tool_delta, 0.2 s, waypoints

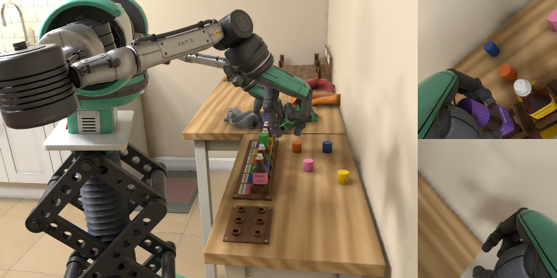R 133 271 737, 0 100 1, 100 0 10, 11, tips 15 29 124, 15 65 126, 6 44 74, -10 40 66, -21 39 60. L 166 446 1276, -1 100 3, -98 -1 19, 29, tips 14 -25 124, 24 -69 125, 7 -70 125, -10 -43 56, -22 -42 51. Camera 524, -2 35 93, 100 7 0

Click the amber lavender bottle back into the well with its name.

R500500500500500500499t500500500i499500499m500500500r500500500l500500500 L500500513500500498485t506460482i497522493m499520492r500500500l501501501
